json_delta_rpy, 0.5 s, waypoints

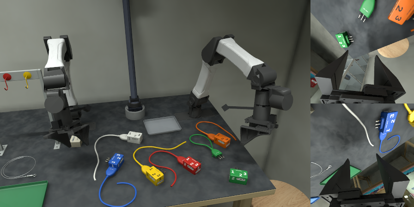R 332 -245 110, 37 13 -92, 37 89 27, 75. L 427 377 104, 29 -10 -95, -63 73 -27, 75. Camera 1129 -90 704, -86 15 -49, 18 98 -1

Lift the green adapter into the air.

{"left": {"position": {"x": 66.5, "y": -49.1, "z": -9.5}, "rotation": {"roll": 9.7, "pitch": 2.5, "yaw": -47.0}}}
